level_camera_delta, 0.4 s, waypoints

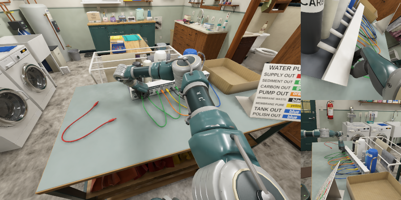R -56 481 549, -5 100 5, 97 4 24, 12, tips 12 33 124, 24 59 125, 4 61 125, -10 43 56, -22 42 51. Base. Head -36 43. Camera 1379, 0 68 73, 100 0 0

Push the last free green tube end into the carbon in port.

R504502486506511499510t502496500i500506500m502505500r500499504l500499504 B500500500 E500500
